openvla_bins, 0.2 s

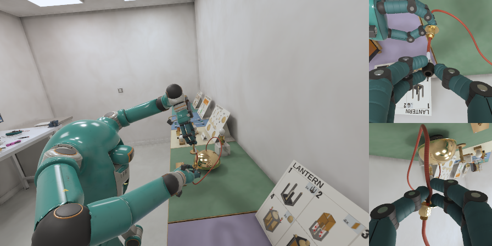R 39 218 766, 40 5 92, -90 -16 40, 1, tips 0 -10 147, 12 8 148, -12 7 147. L 39 80 747, 37 93 7, 30 -19 93, 7, tips 0 13 145, 12 -11 146, -12 -13 147. Base. Camera 643, -10 -95 -30

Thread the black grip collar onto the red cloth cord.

128 128 128 128 128 128 0 128 128 128 128 128 128 128 128 128 129 136 129 128 128 128 0 128 128 128 128 128 128 128 128 128 128 128 128
